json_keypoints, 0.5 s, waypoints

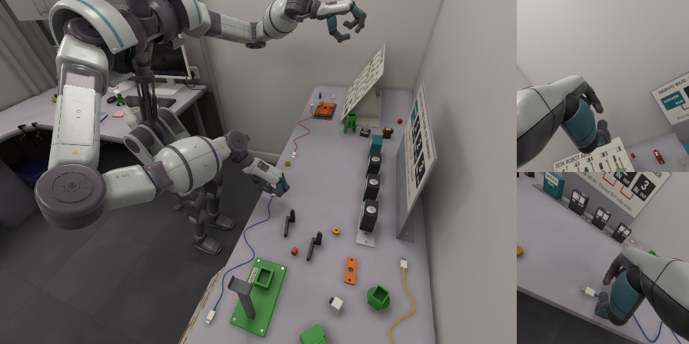R 562 -173 792, 3 0 -100, 100 -4 3, 8, tips 24 38 133, 26 78 135, 8 54 93. L 740 358 1191, 57 8 -82, -81 -11 -58, 7, tips 24 -38 133, 27 -78 135, 8 -54 93. Base. Camera 814 -751 1483, -34 66 -67, 92 37 -11
{"right": {"points": [558.4, -173.1, 911.7, 548.1, -172.7, 791.4, 575.7, -173.9, 792.2], "thumb": [24.5, 38.2, 132.9], "index": [26.2, 78.1, 135.0], "middle": [8.4, 54.4, 93.1]}, "left": {"points": [671.4, 348.9, 1288.8, 729.3, 357.0, 1183.2, 751.2, 359.9, 1198.9], "thumb": [24.3, -38.5, 133.3], "index": [26.5, -77.7, 135.5], "middle": [8.5, -54.1, 92.9]}, "base": [0.0, 0.0, 0.000]}

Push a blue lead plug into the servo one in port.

{"right": {"points": [557.3, -175.1, 898.6, 547.0, -174.8, 778.2, 574.6, -175.8, 779.0], "thumb": [24.5, 38.1, 132.9], "index": [26.2, 78.7, 135.0], "middle": [8.4, 54.0, 93.2]}, "left": {"points": [671.4, 348.9, 1288.9, 729.3, 357.0, 1183.2, 751.2, 360.0, 1198.9], "thumb": [24.4, -38.3, 133.4], "index": [26.6, -78.0, 135.3], "middle": [8.5, -54.0, 93.4]}, "base": [0.2, 0.1, 0.000]}
